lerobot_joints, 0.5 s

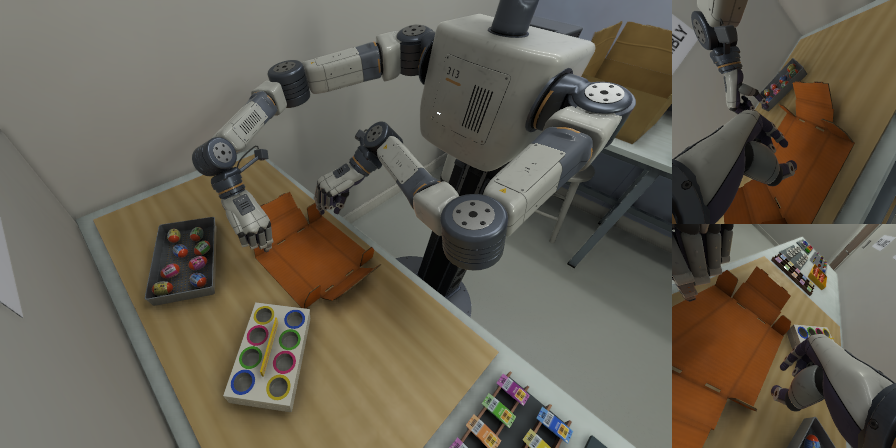R joints 76 30 -84 62 115 -69 -72, 622 -127 105, 0 0 -100, -8 100 0, 15, tips 14 26 124, 15 68 126, 7 44 74, -10 41 66, -21 39 60. L joints 74 5 -98 114 26 -92 85, 428 -113 118, 17 6 -98, -91 39 -14, 12, tips 15 -27 124, 15 -66 126, 7 -43 74, -10 -40 66, -22 -39 59. Torso joints 731. Base. Camera 790 381 688, -43 -55 -71, -80 60 2
{"right_j1.pos": 76.1, "right_j2.pos": 30.4, "right_j3.pos": -84.1, "right_j4.pos": 62.2, "right_j5.pos": 115.1, "right_j6.pos": -68.8, "right_j7.pos": -71.9, "right_grip.pos": 16, "right_thumb_x.pos": 14.4, "right_thumb_y.pos": 26.0, "right_thumb_z.pos": 124.3, "right_index_x.pos": 15.1, "right_index_y.pos": 68.2, "right_index_z.pos": 125.9, "right_middle_x.pos": 6.6, "right_middle_y.pos": 43.9, "right_middle_z.pos": 74.4, "right_ring_x.pos": -9.7, "right_ring_y.pos": 40.6, "right_ring_z.pos": 65.7, "right_little_x.pos": -21.5, "right_little_y.pos": 39.3, "right_little_z.pos": 59.5, "left_j1.pos": 73.8, "left_j2.pos": 5.4, "left_j3.pos": -97.9, "left_j4.pos": 114.0, "left_j5.pos": 26.3, "left_j6.pos": -92.0, "left_j7.pos": 84.8, "left_grip.pos": 13, "left_thumb_x.pos": 14.8, "left_thumb_y.pos": -27.4, "left_thumb_z.pos": 124.4, "left_index_x.pos": 15.1, "left_index_y.pos": -66.4, "left_index_z.pos": 125.6, "left_middle_x.pos": 6.7, "left_middle_y.pos": -43.0, "left_middle_z.pos": 73.8, "left_ring_x.pos": -9.7, "left_ring_y.pos": -39.8, "left_ring_z.pos": 65.6, "left_little_x.pos": -21.6, "left_little_y.pos": -38.8, "left_little_z.pos": 59.5, "t1.pos": 731.2, "forward.pos": 0.0, "left.pos": 0.0, "turn_left.pos": 0.0}

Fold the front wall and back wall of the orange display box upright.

{"right_j1.pos": 76.7, "right_j2.pos": 30.3, "right_j3.pos": -83.1, "right_j4.pos": 58.0, "right_j5.pos": 117.0, "right_j6.pos": -74.2, "right_j7.pos": -74.1, "right_grip.pos": 14, "right_thumb_x.pos": 15.4, "right_thumb_y.pos": 27.0, "right_thumb_z.pos": 124.3, "right_index_x.pos": 15.1, "right_index_y.pos": 67.8, "right_index_z.pos": 125.9, "right_middle_x.pos": 6.6, "right_middle_y.pos": 43.8, "right_middle_z.pos": 74.5, "right_ring_x.pos": -9.8, "right_ring_y.pos": 40.6, "right_ring_z.pos": 65.2, "right_little_x.pos": -20.7, "right_little_y.pos": 39.3, "right_little_z.pos": 58.9, "left_j1.pos": 79.7, "left_j2.pos": 4.3, "left_j3.pos": -101.3, "left_j4.pos": 110.0, "left_j5.pos": 33.3, "left_j6.pos": -69.3, "left_j7.pos": 57.9, "left_grip.pos": 13, "left_thumb_x.pos": 15.0, "left_thumb_y.pos": -27.6, "left_thumb_z.pos": 124.4, "left_index_x.pos": 15.0, "left_index_y.pos": -66.4, "left_index_z.pos": 125.5, "left_middle_x.pos": 6.7, "left_middle_y.pos": -43.0, "left_middle_z.pos": 74.0, "left_ring_x.pos": -9.8, "left_ring_y.pos": -39.9, "left_ring_z.pos": 65.0, "left_little_x.pos": -21.4, "left_little_y.pos": -38.6, "left_little_z.pos": 58.8, "t1.pos": 731.7, "forward.pos": 0.0, "left.pos": 0.1, "turn_left.pos": 0.0}
